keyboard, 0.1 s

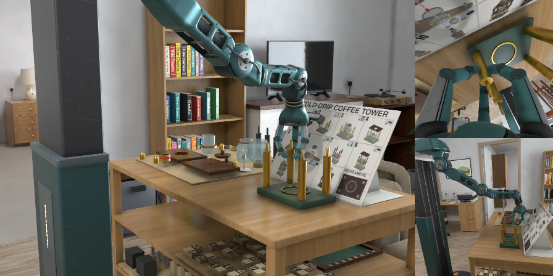R 261 335 1573, -10 96 -26, -32 -28 -91, 21, tips 0 -19 152, 16 9 152, -17 10 152. Base. Camera 1273, 0 18 98, 100 1 0

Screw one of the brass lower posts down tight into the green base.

> q7 z2 thumb 0 -2 0 index 2 0 0 middle -1 2 0
